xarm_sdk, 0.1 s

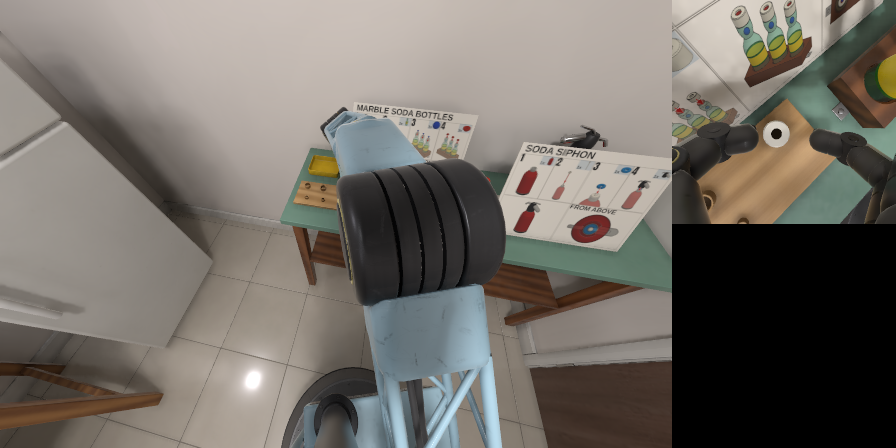R 157 846 91, 49 14 -86, 46 -88 11, 46, tips 0 -36 158, 30 122 159, 0 34 160, -30 124 158. Base. Head 83 55. Camera -51 275 675, 7 56 -82, 99 -12 0
arm.set_servo_cartesian([157.3, 845.7, 91.3, 172.5, -29.5, 31.1])
arm.set_gripper_position(258)
arm.move_thumb(0.0, -35.6, 157.9)
arm.move_index(30.3, 122.5, 159.0)
arm.move_middle(0.0, 34.0, 160.1)
arm.move_ring(-30.3, 123.5, 158.1)
base.move(0.0, 0.0, 0.0)
head.move(83.3, 55.5)

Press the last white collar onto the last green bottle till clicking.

arm.set_servo_cartesian([157.0, 845.2, 70.4, 172.8, -29.5, 31.1])
arm.set_gripper_position(256)
arm.move_thumb(0.0, -36.1, 157.9)
arm.move_index(30.3, 125.8, 155.7)
arm.move_middle(0.0, 34.0, 160.4)
arm.move_ring(-30.3, 125.4, 156.6)
head.move(83.2, 55.5)
